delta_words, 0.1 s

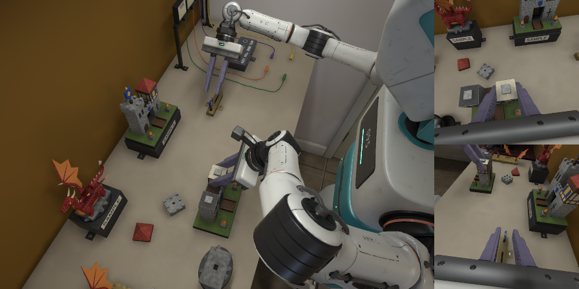R -19 764 714, -26 70 -67, -94 0 35, 29. L -1 759 380, -56 82 15, 29 2 96, 43. Base. Camera 1715, 0 84 54, 100 0 0

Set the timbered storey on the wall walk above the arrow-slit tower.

R right 0 L down 10 near 1 tipaway 0 close 10
